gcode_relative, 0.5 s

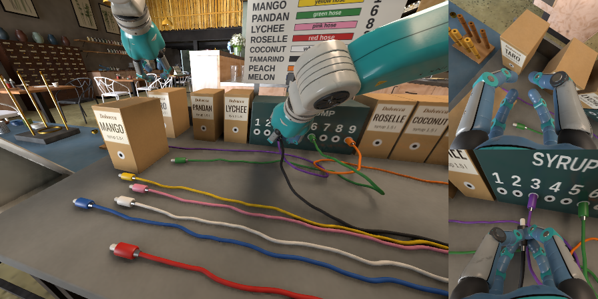R 580 -111 89, 74 1 -67, -47 -71 -53, 6, tips 0 -4 120, 6 0 121, 0 16 121, -17 0 121. L 628 225 236, 73 17 -66, 67 -38 64, 25, tips 0 19 123, 19 0 123, 0 -19 123, -20 0 124. Base. Head 4 27. Camera 168 7 248, 88 7 -46, 7 -100 0

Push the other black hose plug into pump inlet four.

T1 G91 G1 X32.1 Y-42.0 Z-21.3 A0.4 B-1.2 C-10.5 S0.0
T2 G91 G1 X0.0 Y0.0 Z0.0 A0.0 B0.0 C0.0 S25.1
